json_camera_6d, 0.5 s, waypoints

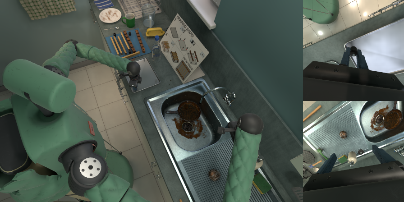R 364 190 950, -1 49 87, -16 -86 48, 110. L -113 -98 1464, 0 49 87, 22 -85 48, 20. Base. Camera 2140, 0 -49 -87
{"right": {"position": [0.364, 0.190, 0.950], "rotation": [-0.988, 0.134, -0.083, -0.157, -0.863, 0.481], "gripper": 0.110}, "left": {"position": [-0.113, -0.098, 1.464], "rotation": [-0.976, -0.191, 0.104, 0.218, -0.850, 0.480], "gripper": 0.020}, "base": [0.000, 0.000, 0.000]}

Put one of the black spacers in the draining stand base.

{"right": {"position": [0.364, 0.190, 0.950], "rotation": [-0.988, 0.134, -0.083, -0.157, -0.863, 0.480], "gripper": 0.110}, "left": {"position": [-0.113, -0.093, 1.474], "rotation": [-0.976, -0.191, 0.104, 0.218, -0.849, 0.481], "gripper": 0.040}, "base": [0.000, 0.000, 0.000]}
